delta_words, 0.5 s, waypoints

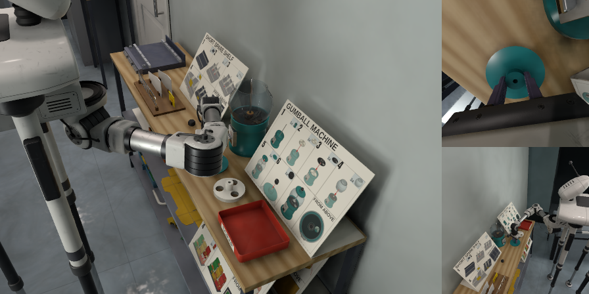R -31 881 1092, 0 100 -1, 100 0 3, 37. Camera 909, 0 60 80, 100 0 0

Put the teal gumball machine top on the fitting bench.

R down 4 near 1 tipaway 0 open 23
